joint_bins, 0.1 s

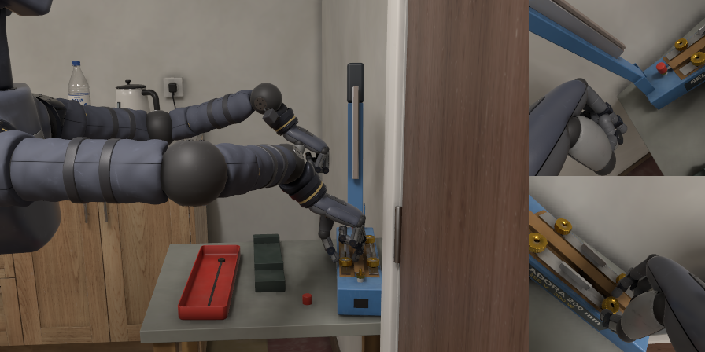R joints 90 20 -100 80 -128 67 -103, 670 -59 81, 5 -1 -100, 100 -8 5, 11, tips 20 30 123, 16 67 125, 7 45 63, -10 43 56, -22 42 51. L joints 73 43 -59 83 62 -72 21, 669 239 152, 0 0 -100, -97 24 0, 0, tips 21 -44 80, 18 -47 124, 6 -43 74, -10 -40 66, -23 -38 59. Torso joints 677. Base. Camera 375 -1163 525, 13 96 -24, 99 -13 -2

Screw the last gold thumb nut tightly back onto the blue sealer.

127 136 129 126 148 103 81 27 128 128 128 128 128 129 128 128 128 128 128 128 128 128 128 128 128 128 128 128 128 128 0 128 128 128 128 128 128 128 128 128 128 128 128 128 128 128 128 128 128 128
